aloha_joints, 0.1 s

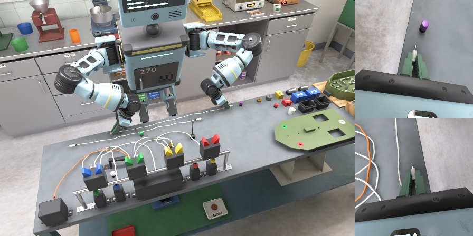R joints 131 37 -133 129 -101 94 0, 361 -310 17, 0 -62 -79, -100 0 0, 9. L joints 131 45 -133 130 -106 96 -5, 363 346 16, 0 62 -79, 100 0 0, 9. Torso joints 424. Base. Camera 1312 -228 952, -70 20 -69, 30 95 -3
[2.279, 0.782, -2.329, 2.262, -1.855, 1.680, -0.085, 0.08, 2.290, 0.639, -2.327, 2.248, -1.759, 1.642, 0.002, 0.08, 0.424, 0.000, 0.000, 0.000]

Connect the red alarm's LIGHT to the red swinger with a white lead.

[2.352, 0.810, -2.307, 2.322, -1.826, 1.719, -0.136, 0.00, 2.356, 0.660, -2.299, 2.301, -1.725, 1.676, -0.039, 0.00, 0.424, 0.000, 0.000, 0.000]
